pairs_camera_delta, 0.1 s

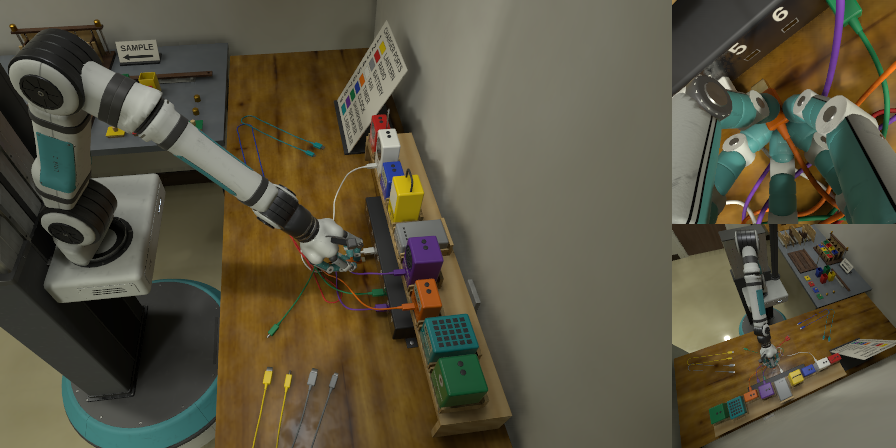R 29 85 1030, 57 47 67, -81 43 39, 7, tips 0 -19 144, 13 -5 149, 6 5 146, -6 6 146, -14 -5 148. Base. Camera 906, 1 -63 -78

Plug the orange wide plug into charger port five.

position x=+15 y=+6 z=+10 rotation rx=+0.0 ry=-0.4 rz=+0.4 grip=-7 thumb thumb_x=+0 thumb_y=+3 thumb_z=-1 index index_x=-17 index_y=+6 index_z=-10 middle middle_x=-8 middle_y=-8 middle_z=-7 ring ring_x=+8 ring_y=-9 ring_z=-7 little little_x=+16 little_y=+6 little_z=-9 | base forward=+0 left=+0 turn_left=+0.0
